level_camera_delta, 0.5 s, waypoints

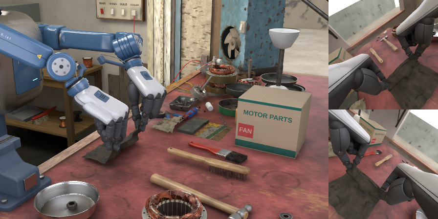R -151 499 1065, 2 99 11, 97 0 -24, 0, tips 19 56 177, 23 75 179, 9 64 89, -14 61 79, -31 59 72. L -77 497 1216, -11 99 -10, -75 -1 67, 0, tips 21 -57 177, 23 -76 179, 9 -64 89, -15 -61 79, -31 -60 72. Camera 1452, 0 34 94, 100 0 0

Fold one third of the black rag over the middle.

R531511486500500500500t504522492i504477491m500500500r499499500l501500501 L528511488500500499501t502478492i504523491m500500500r500500500l501501501
